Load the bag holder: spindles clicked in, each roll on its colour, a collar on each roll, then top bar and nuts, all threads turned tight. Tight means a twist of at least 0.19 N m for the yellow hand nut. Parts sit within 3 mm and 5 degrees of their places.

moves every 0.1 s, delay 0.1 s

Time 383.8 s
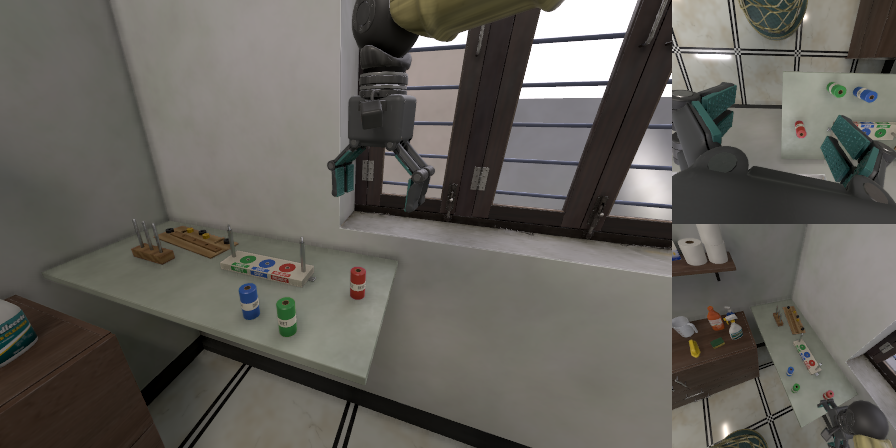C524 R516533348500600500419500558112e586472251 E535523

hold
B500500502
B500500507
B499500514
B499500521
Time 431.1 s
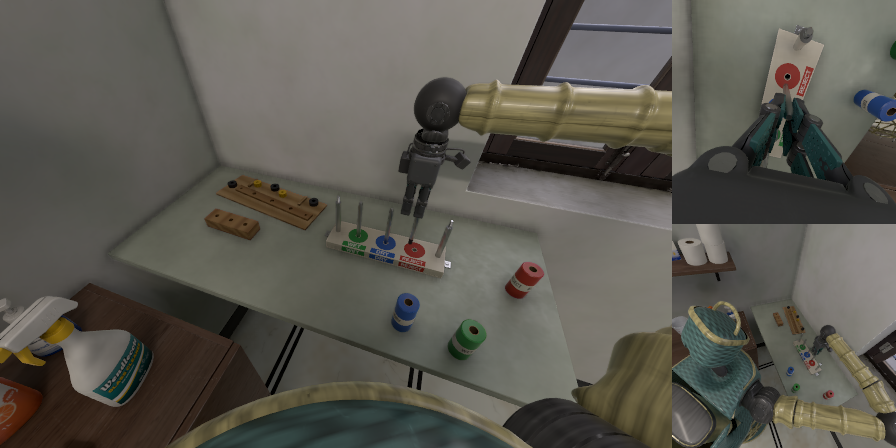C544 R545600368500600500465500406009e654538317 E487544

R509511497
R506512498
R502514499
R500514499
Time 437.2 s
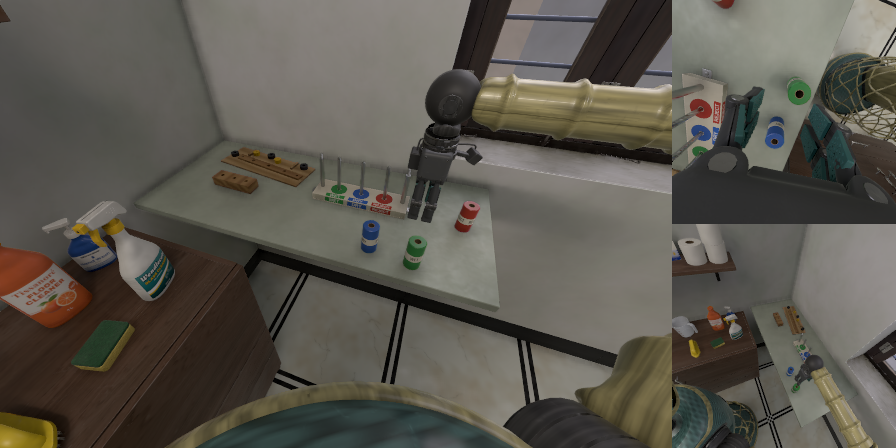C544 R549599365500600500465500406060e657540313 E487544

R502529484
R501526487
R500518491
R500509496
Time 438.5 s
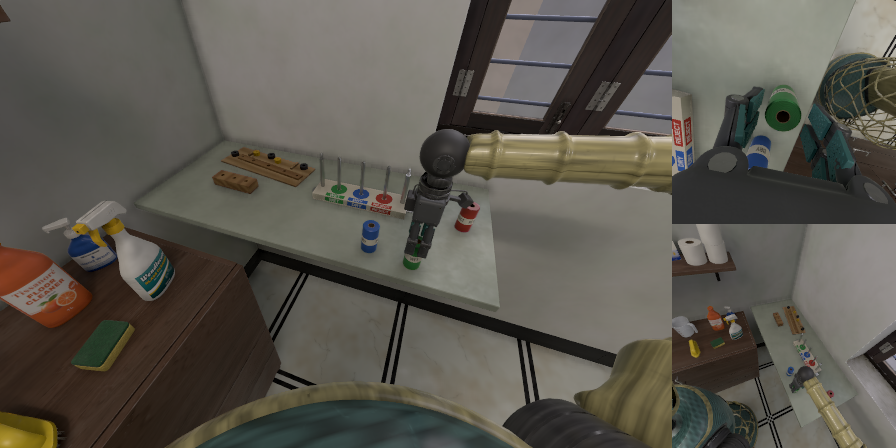C544 R550620358500600500465500406060e659548313 E487544

R499507500
hold
hold
hold
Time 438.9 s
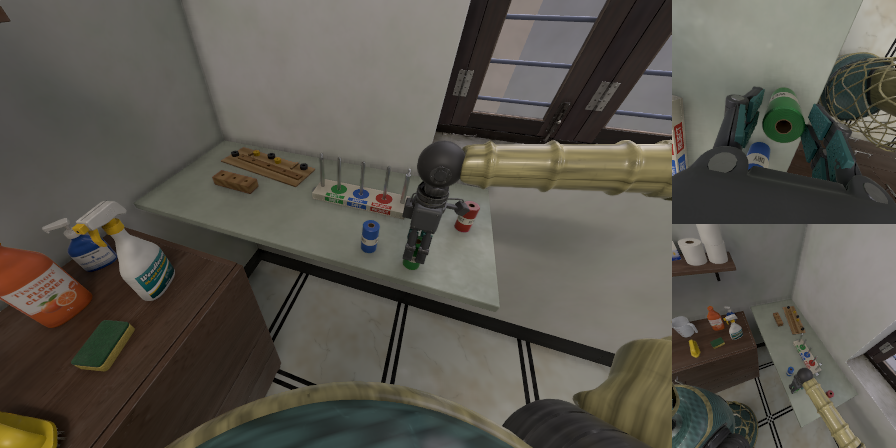C544 R550624359500600500465500406060e659548314 E487544

R500499499500500501480
hold
R499500500500500500500
R499500500
R498495502
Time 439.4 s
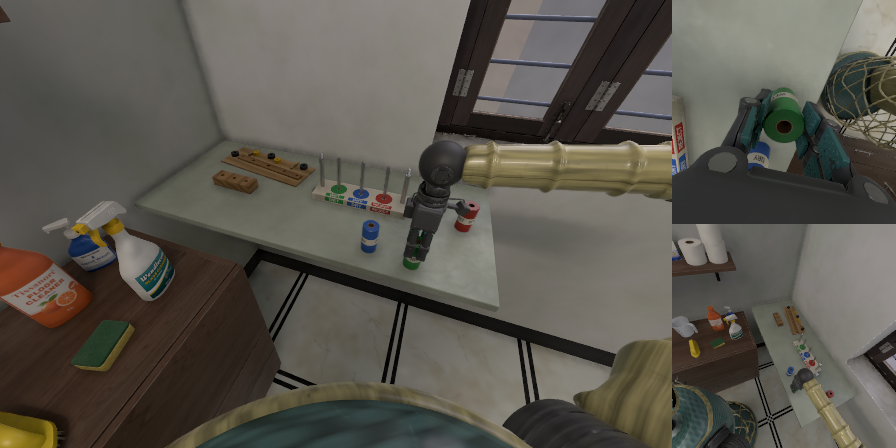C544 R550623359500600500465500406042e659549313 E487544

R496485506
R490477515
R482473527
R476473535e473475526
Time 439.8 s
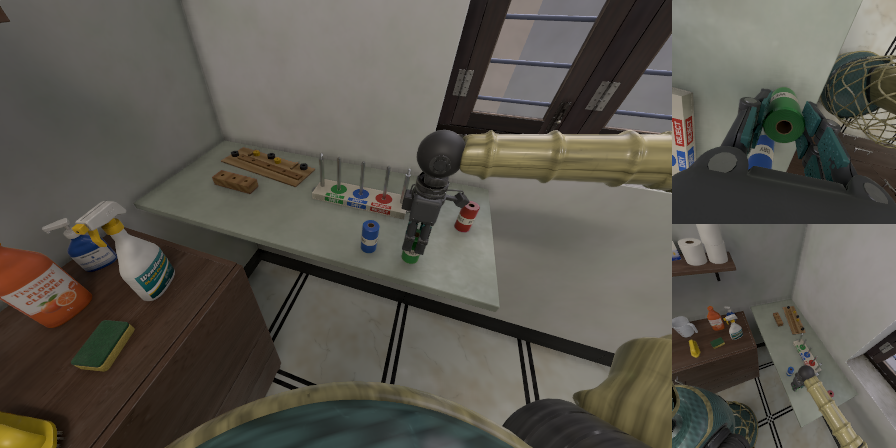C544 R548618362500600500465500406042e657545315 E487544

R474474538
R474476539
R474476540
R473476540e468482524
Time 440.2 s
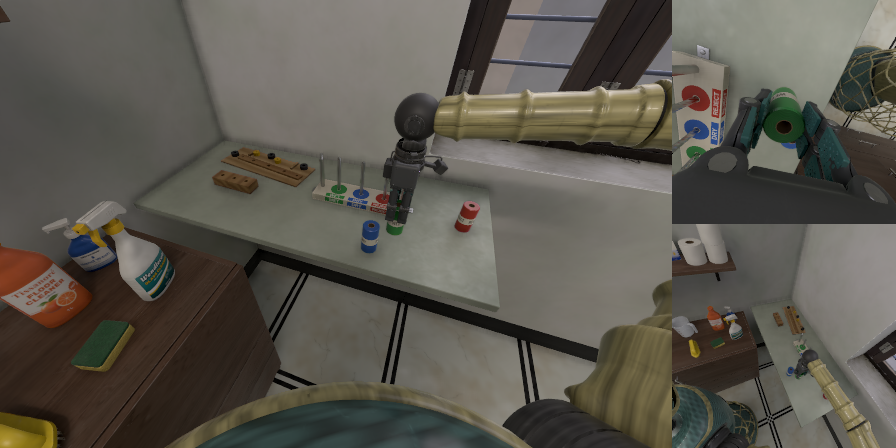C544 R538607378500600499465499406042e644534327 E487544

R473476539e468485523
R474477540e467485522
R475478540e466485521
R474478540e465487520
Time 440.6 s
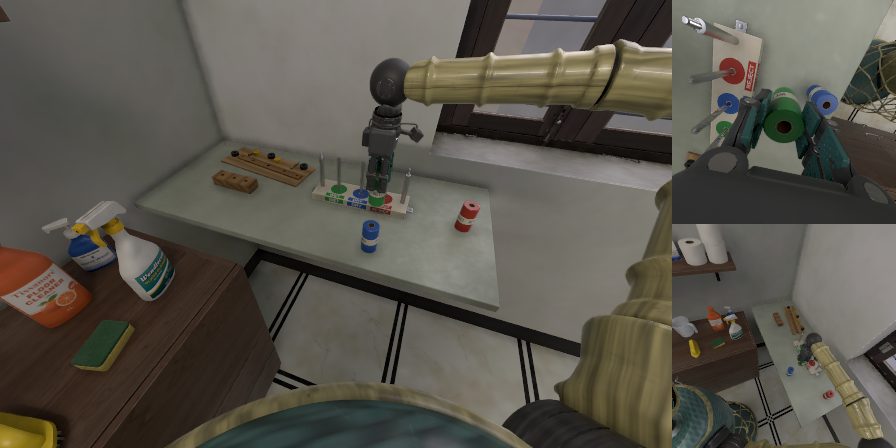C544 R526597396500600499465499406042e630526337 E487544

R473478540e464489520
R473480540e463491520
R474480541e462492519
R474482541e461494518
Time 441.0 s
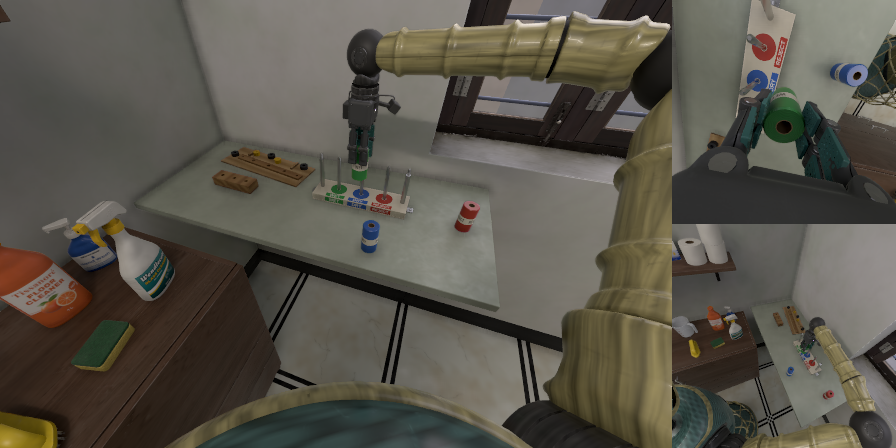C544 R514587416500600499465499406042e609520348 E487544

R473485541e460497518
R477491535
R484500525
R491503514
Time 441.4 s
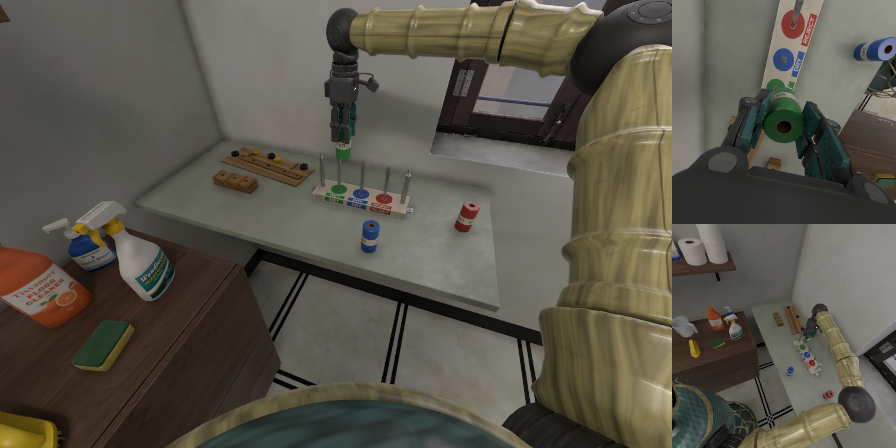C544 R504582432500600499465499406042e594520355 E487544

R497502505
hold
hold
hold
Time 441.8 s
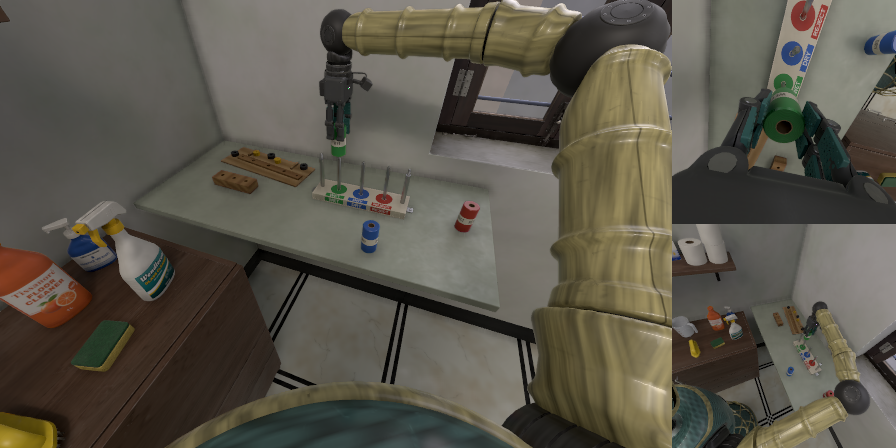C544 R502583435500600500465500406042e592520356 E487544

R501505500
R501511500
R500515500
R500518500e503510504
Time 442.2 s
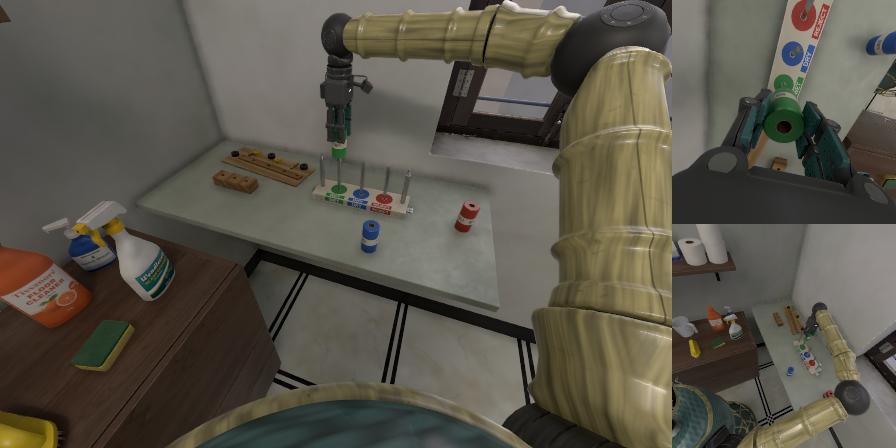C544 R502586435500600500465500406042e593521356 E487544

R500526500e504514505
R500534500e503515506
R499539500
R499540500
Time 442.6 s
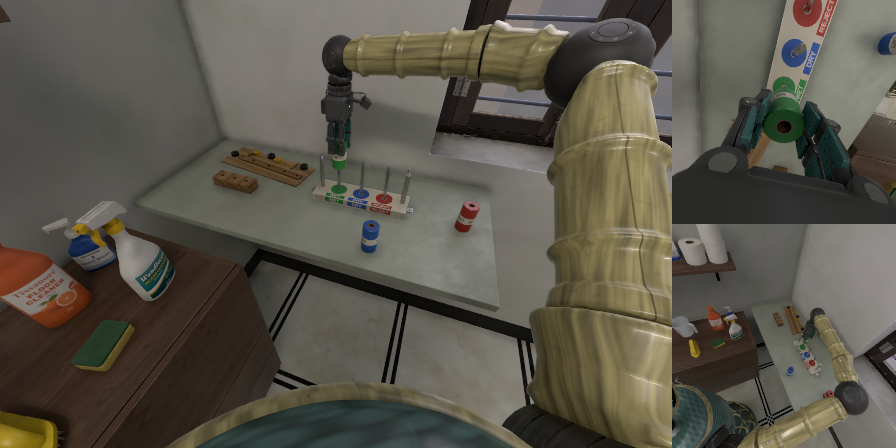C544 R502597435500600500465500406042e594526358 E487544

R499537500
R499531499e502515505
R500523499
R500514500
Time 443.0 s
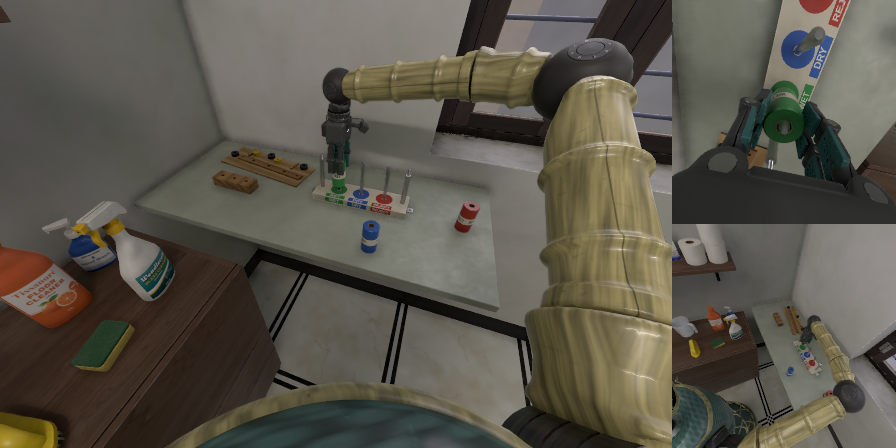C544 R502613435500600500465500406042e594532361 E487544

R500505499
hold
R500499500
hold
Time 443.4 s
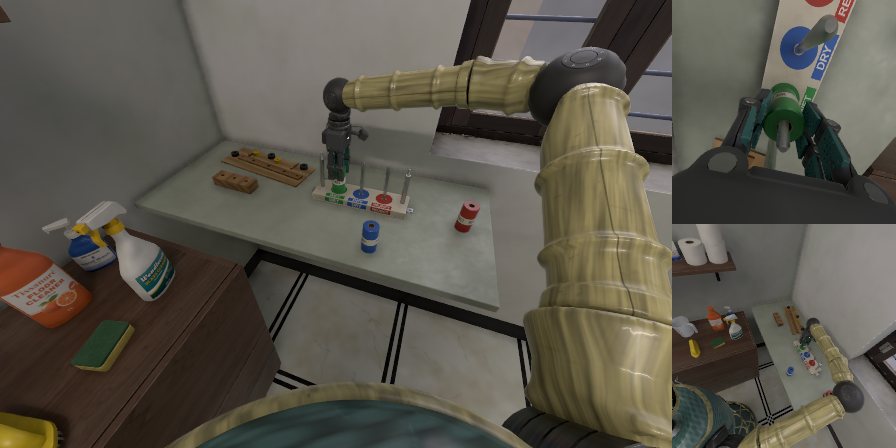C544 R502617435500600500465500406042e594534362 E487544

hold
R499499499
R499499499500500500518
hold
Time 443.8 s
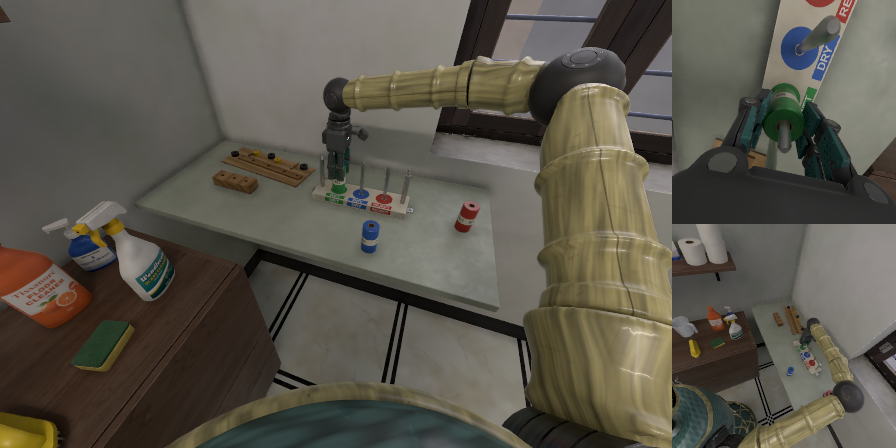C544 R502617435500600500465500406042e594534362 E487544

hold
hold
R500494500
R500483499
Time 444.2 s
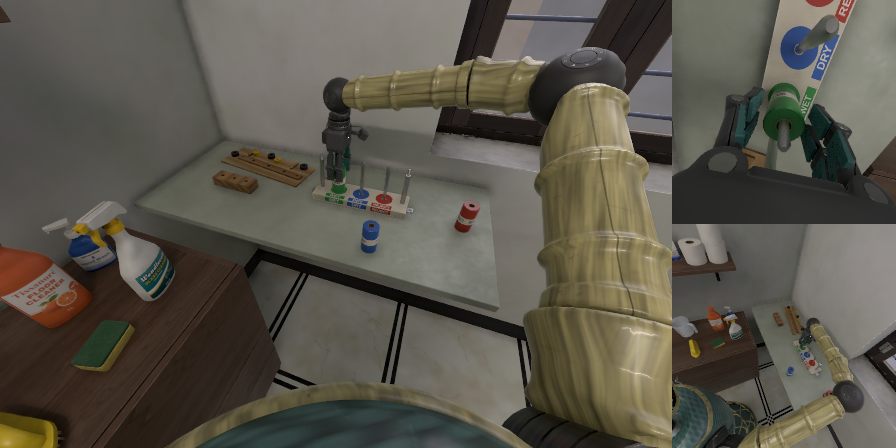C544 R502617435500600500465500406060e594533361 E487544

R504472497
R513465493e515488489
R525467488
R537478484
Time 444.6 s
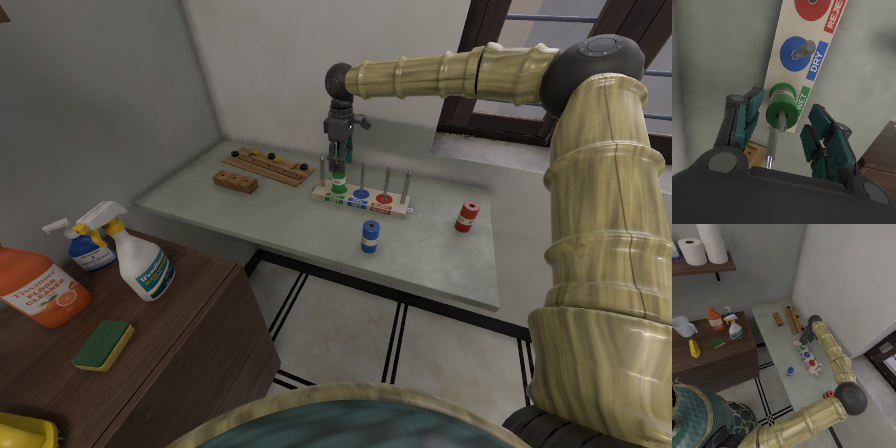C544 R505607434500600500465500406060e597529359 E487544

R544488481e542497478
R546493479e545503477
R546495479e544505475
R546496479e542505474
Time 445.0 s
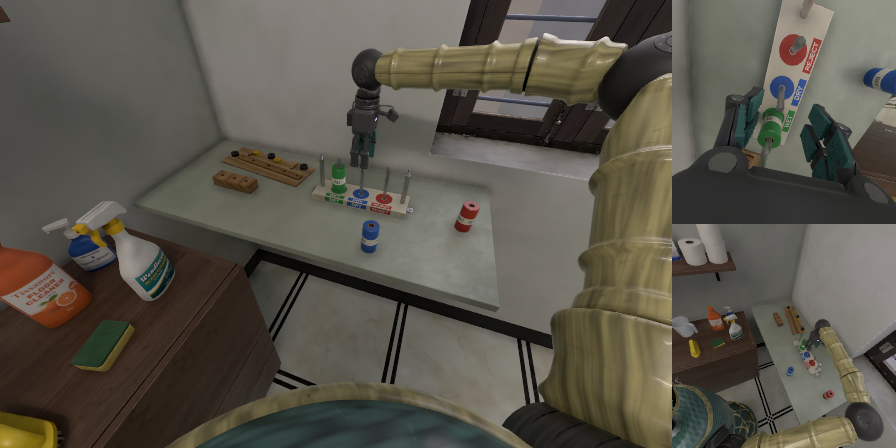C544 R525599425500600500465500406060e619528346 E487544

R546496479e541507473
R547495479e540508472
R547496479e539511471
R546496479e538514470
